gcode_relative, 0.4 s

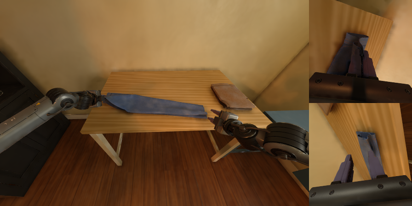R 597 -299 896, 85 7 -52, -52 20 -83, 36. L 740 361 877, 79 6 -61, 61 5 79, 7. Base. Head 2 45. Camera 241 3 1334, 71 2 -71, 3 -100 0

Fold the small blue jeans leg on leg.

T2 G91 G1 X20.1 Y10.0 Z18.4 A-0.2 B4.3 C-3.2 S4.2
